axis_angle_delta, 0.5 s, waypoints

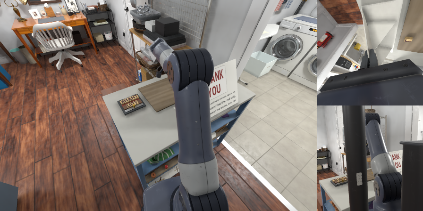R 562 -129 246, -25 -61 -75, 82 28 -50, 3. Base. Head -12 47. Camera 20 137 688, 67 -14 -73, -21 -98 0

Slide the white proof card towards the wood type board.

position: 0.0 0.1 0.0; rotation: -0.35 0.94 0.00 0.1; gripper: 4.4
base: 0.0 0.0 0.0
head: 0.1 0.0
